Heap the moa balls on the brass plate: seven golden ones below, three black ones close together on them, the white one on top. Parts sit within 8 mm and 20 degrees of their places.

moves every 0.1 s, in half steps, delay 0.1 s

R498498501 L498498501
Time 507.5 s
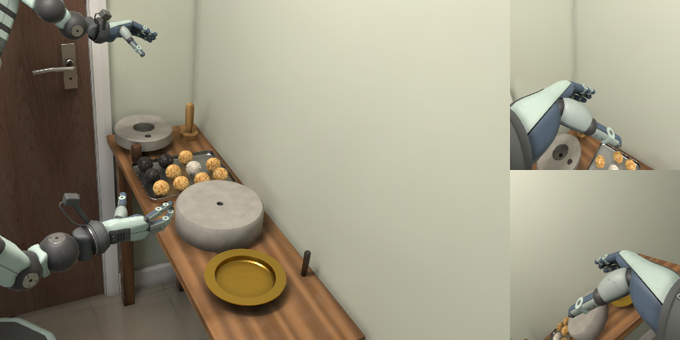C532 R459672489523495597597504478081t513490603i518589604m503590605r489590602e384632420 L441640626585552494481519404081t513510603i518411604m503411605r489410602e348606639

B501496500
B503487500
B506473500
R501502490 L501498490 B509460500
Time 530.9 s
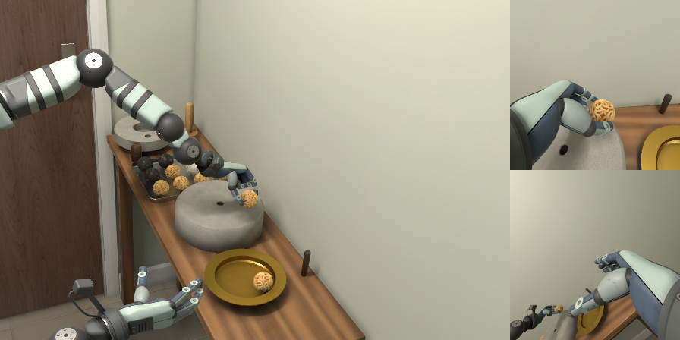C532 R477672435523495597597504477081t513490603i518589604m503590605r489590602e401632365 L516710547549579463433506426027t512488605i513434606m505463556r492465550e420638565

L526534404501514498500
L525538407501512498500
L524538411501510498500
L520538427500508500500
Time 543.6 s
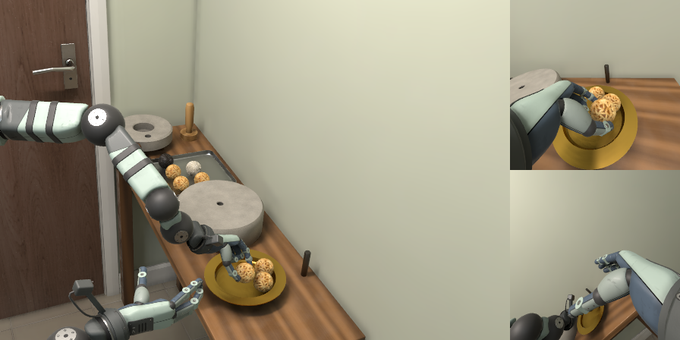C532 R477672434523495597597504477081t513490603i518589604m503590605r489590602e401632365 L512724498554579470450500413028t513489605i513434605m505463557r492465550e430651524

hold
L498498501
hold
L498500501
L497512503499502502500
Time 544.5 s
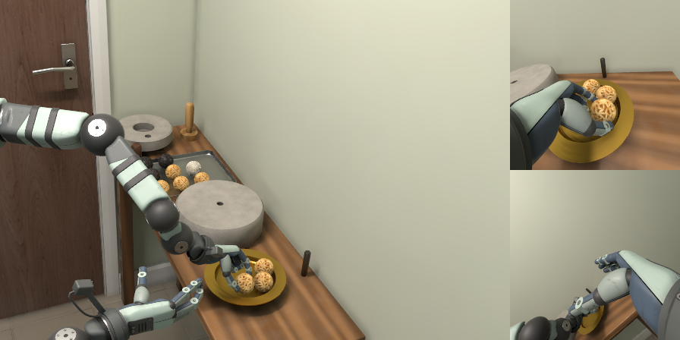C532 R477672434523495597597504477081t513490603i518589604m503590605r489590602e401632365 L512730497553579469450500414028t513489605i513434605m505463557r492465550e430655523

L498508501
L498502501
hold
hold
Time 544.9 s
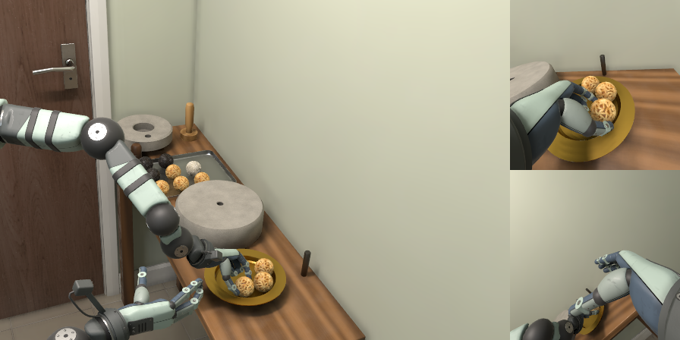C532 R477672434523495597597504477081t513490603i518589604m503590605r489590602e401632365 L512732497553579469450500414028t513489605i513434605m505463557r492465550e430656523

hold
Lt501494500i500505500m500499499r500500499
L497498503
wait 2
L497498503
hold
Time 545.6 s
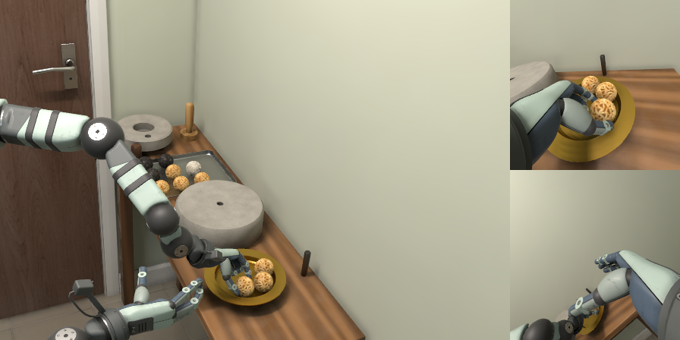C532 R477672434523495597597504477081t513490603i518589604m503590605r489590602e401632365 L512732497553579469450500414028t513488605i513433606m505463556r492465549e430656523

Lt500496499i500505499
Lt500499500i500502500
L498500501t500501500i500499500
L498502501
Lt500501500i500499500
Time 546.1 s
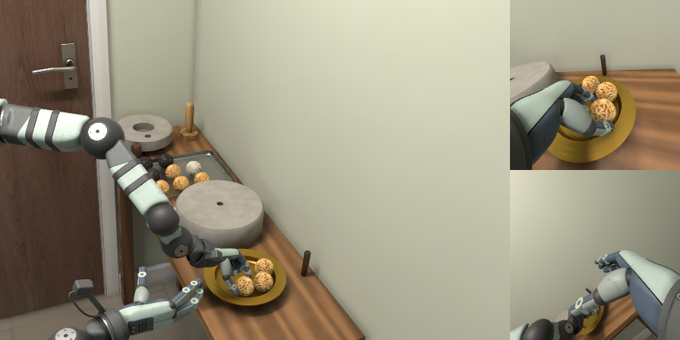C532 R477672434523495597597504477081t513490603i518589604m503590605r489590602e401632365 L512732497553579469450500414030t513490605i512432605m505463556r492465549e430656523

L498502501i500499500
Lt500503500i500497500
L495498503t500506500i500494500m500500502r500500502
L495494503t500507500i500493500m500501504r500501504
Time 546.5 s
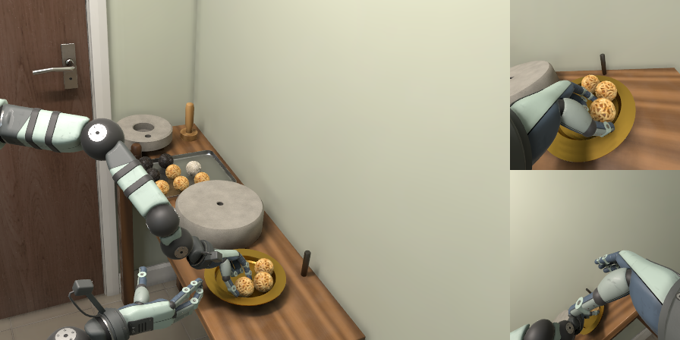C532 R477672434523495597597504477081t513490603i518589604m503590605r489590602e401632365 L512732497553579469449500414034t513492605i512429606m505463556r492465550e430656523

L492484506m500500504r500501504
L487472509m500501504r500501504
L476456518m500500503
L465448530500498500500
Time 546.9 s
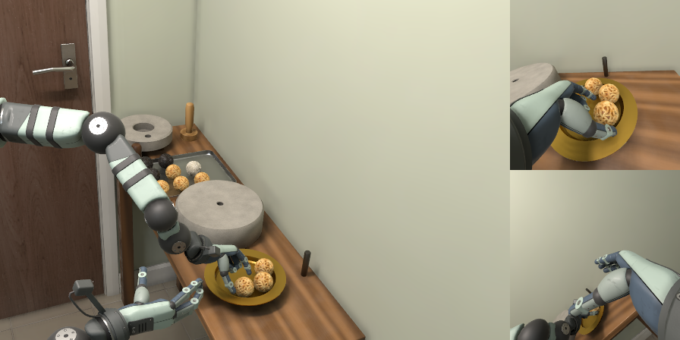C532 R477672434523495597597504478081t513490603i518589604m503590605r489590602e401632365 L510727499553579469450500414041t513498605i512424605m505464561r492466555e431651527

L453448551500494500500e493452562
L441456571502492501500
L435464586502492501500
L431472591501490502500
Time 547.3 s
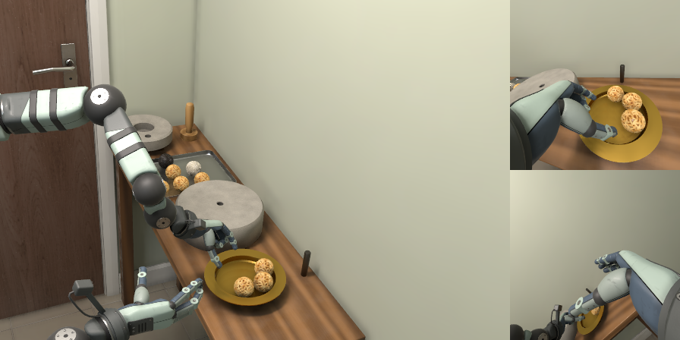C532 R477672434523495597597504478081t513490603i518589604m503590605r489590602e401632365 L499718513554579472454501411042t513498605i512424605m505463562r492466555e428640541

L433482594501488502500
L433486592503486503500e476468558
L435490594503486503500e475466547
L434494596503486503500e470458540
